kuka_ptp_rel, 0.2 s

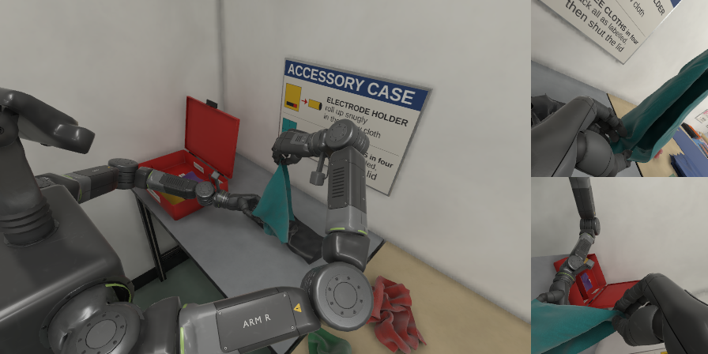R joints 95 37 -58 73 126 -77 -75, 544 -102 1197, 36 44 -83, -36 88 31, 0, tips 14 48 122, 20 56 126, 4 53 125, -13 49 122, -28 51 109. L joints 68 36 -84 95 138 -3 15, 521 -58 977, -16 -97 -18, -99 16 0, 19, tips 15 -30 124, 21 -64 125, 4 -64 125, -12 -65 122, -28 -67 109. Torso joints 277. Base. Camera 32 -470 1559, 64 54 -55, 67 -74 5

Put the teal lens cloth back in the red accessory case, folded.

L: GRIP(23.9)
